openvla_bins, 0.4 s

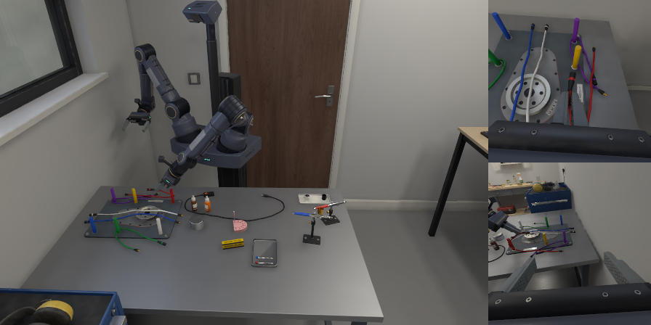R -617 -187 1859, -16 75 -65, -98 -7 16, 110. L -405 120 1572, -69 59 43, 12 -49 86, 5. Base. Camera 972, -3 -87 -49

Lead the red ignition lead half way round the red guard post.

128 128 128 128 128 128 255 80 117 165 128 121 123 0 128 128 128
